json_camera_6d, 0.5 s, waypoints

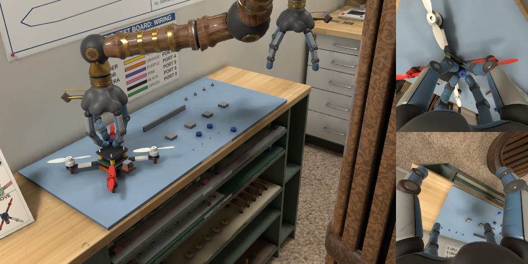R 343 -269 1546, 4 87 49, -83 30 -47, 195, tips 0 -110 179, 109 0 179, 0 109 179, -109 0 179. L -264 21 1292, 4 87 50, -71 -32 63, 28, tips 0 24 179, 24 0 179, 0 -24 179, -24 0 179. Base. Camera 1598, -3 -87 -49
{"right": {"position": [0.343, -0.269, 1.546], "rotation": [0.554, 0.390, -0.736, -0.832, 0.297, -0.469], "gripper": 0.195, "thumb": [0.000, -0.110, 0.179], "index": [0.109, 0.000, 0.179], "middle": [0.000, 0.109, 0.179], "ring": [-0.109, 0.000, 0.179]}, "left": {"position": [-0.264, 0.021, 1.292], "rotation": [-0.703, 0.381, -0.601, -0.710, -0.324, 0.625], "gripper": 0.028, "thumb": [0.000, 0.024, 0.179], "index": [0.024, 0.000, 0.179], "middle": [0.000, -0.024, 0.179], "ring": [-0.024, 0.000, 0.179]}, "base": [0.000, 0.000, 0.000]}

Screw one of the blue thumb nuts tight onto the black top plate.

{"right": {"position": [0.342, -0.269, 1.546], "rotation": [0.554, 0.391, -0.735, -0.832, 0.297, -0.469], "gripper": 0.195, "thumb": [0.000, -0.110, 0.179], "index": [0.109, 0.000, 0.179], "middle": [0.000, 0.109, 0.179], "ring": [-0.109, 0.000, 0.179]}, "left": {"position": [-0.264, 0.021, 1.292], "rotation": [-0.126, 0.496, -0.859, -0.991, -0.033, 0.126], "gripper": 0.017, "thumb": [0.000, 0.017, 0.179], "index": [0.018, 0.000, 0.179], "middle": [0.000, -0.019, 0.179], "ring": [-0.018, 0.000, 0.179]}, "base": [0.000, 0.000, 0.000]}
